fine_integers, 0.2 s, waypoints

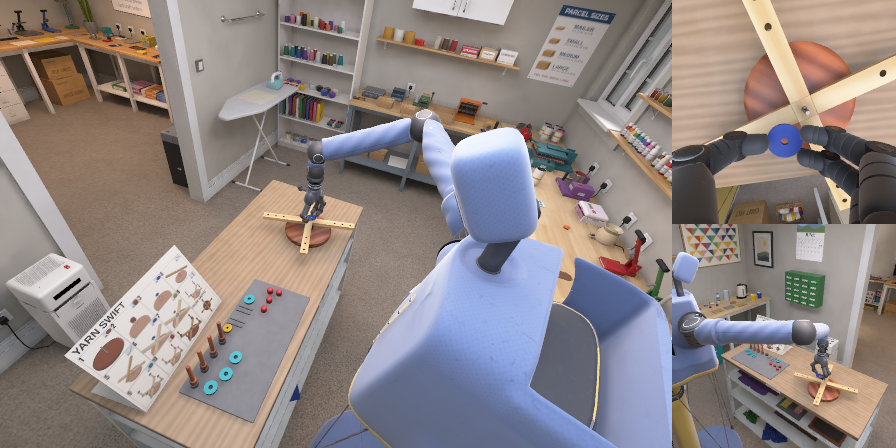R 786 -434 138, -1 0 -100, 10 -99 0, 33, tips 0 -28 158, 15 27 159, -15 26 159. Base. Camera 89 475 1093, 40 -65 -65, -78 -61 13
78588,-43396,13757,-31345,-1646,166,3263,0,-2847,15829,1517,2692,15941,-1517,2639,15945,0,0,0

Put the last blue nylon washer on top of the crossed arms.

78966,-45726,13577,-31463,-1270,94,3086,0,-2728,15794,1517,2583,15915,-1517,2543,15920,0,0,-1
